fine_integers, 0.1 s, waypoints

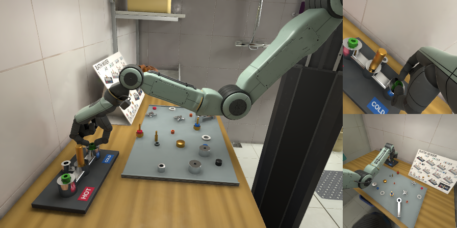R 639 -442 65, 7 1 -100, 78 -62 5, 6, tips 22 37 129, 25 70 132, 8 55 76, -14 52 68. Base. Camera 896 143 456, -67 -62 -41, -69 72 5
63903,-44154,6451,28026,13575,1062,621,2164,3673,12950,2486,6954,13190,818,5454,7624,-1371,5175,6751,0,0,0

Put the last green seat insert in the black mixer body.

63857,-44201,8216,28005,13554,893,1098,2160,3338,12938,2391,7596,13152,818,5354,8024,-1371,4975,7151,15,0,0
